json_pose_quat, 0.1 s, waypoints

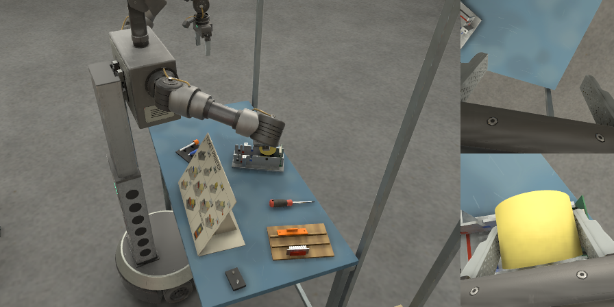R 533 -221 962, 45 48 -76, 84 -52 17, 80. L 361 139 1333, 0 0 -100, 0 100 0, 110. Base. Camera -248 -1452 2124, 33 69 -64, 91 -42 0
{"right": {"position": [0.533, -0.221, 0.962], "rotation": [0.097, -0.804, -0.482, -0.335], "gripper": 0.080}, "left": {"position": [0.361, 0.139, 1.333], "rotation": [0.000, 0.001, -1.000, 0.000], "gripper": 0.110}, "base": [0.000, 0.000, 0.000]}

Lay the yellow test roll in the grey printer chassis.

{"right": {"position": [0.532, -0.221, 0.953], "rotation": [0.099, -0.804, -0.479, -0.337], "gripper": 0.067}, "left": {"position": [0.361, 0.140, 1.333]}}
